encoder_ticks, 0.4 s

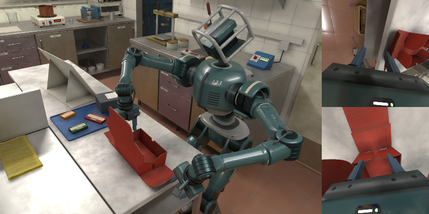R joints 110 25 -110 85 -69 78 -35, 510 -100 81, 1 6 -100, -100 1 0, 66. L joints 93 56 -99 82 -60 72 -162, 514 264 34, 0 -48 -88, -3 -88 48, 54. Torso joints 345. Base. Camera 978 723 751, -54 -68 -50, -79 61 3
3296,2336,792,3012,1261,2930,1650,66,3106,2688,921,2984,1362,2872,210,54,345,0,0,2048

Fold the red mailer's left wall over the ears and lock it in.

3281,2337,774,3032,1240,2910,1662,67,3024,2703,993,2940,1536,2855,99,55,343,0,0,2048
